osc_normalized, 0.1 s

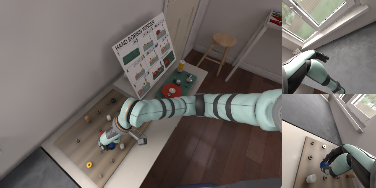R 484 -312 67, 0 0 -100, 97 26 0, 11, tips 13 27 104, 20 49 105, 5 51 105. L 538 159 318, 0 0 -100, -100 0 0, 81, tips 13 10 103, 18 -89 104, 3 -90 105. Base. Camera 402 -136 612, -7 -60 -79, -100 8 3

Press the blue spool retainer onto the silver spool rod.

[-0.097, -0.108, 0.045, 0.000, -0.004, -0.068, 1.00, 0.000, 0.000, 0.000, 0.000, 0.000, 0.000, 0.000, 0.000, 0.000, 0.000, 0.000, 0.000, 0.000, 0.000, 0.000, -1.00, 0.000, 0.000, 0.000, 0.000, 0.000, 0.000, 0.000, 0.000, 0.000, 0.000, 0.000, 0.000]
